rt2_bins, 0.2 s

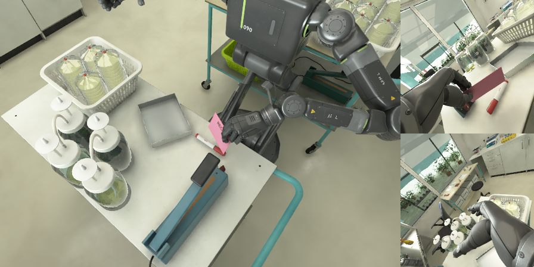R 424 -245 1290, 82 41 -39, 37 -91 -16, 96, tips 15 -12 123, 21 106 124, 4 106 125, -13 107 122, -28 104 102. L 415 125 956, 36 -26 -90, -73 52 -44, 0, tips 15 -39 124, 24 -54 125, 6 -52 125, -10 -43 56, -22 -42 51. Camera 800 324 1675, -41 -33 -85, -62 78 -1

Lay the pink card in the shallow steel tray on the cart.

0 128 128 128 128 128 128 0 128 128 128 128 128 128 128 128 128 128 128 128 128 128 128 132 89 126 125 124 123 254 128 128 128 128 128 128 128 128 128 128 128 128 128 128 128
